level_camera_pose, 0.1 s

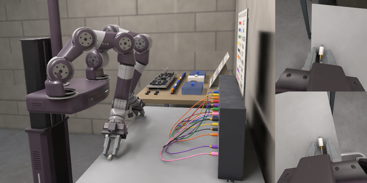R -126 490 1099, -17 70 -69, -97 -1 23, 29. L -3 491 1653, 30 71 64, 91 0 -42, 29. Base. Camera 510, -1 21 98, 100 3 0
R468622525483570431403499523029 L499623663530571564591500458029 B500500500

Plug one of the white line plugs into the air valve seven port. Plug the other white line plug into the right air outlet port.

R468623525
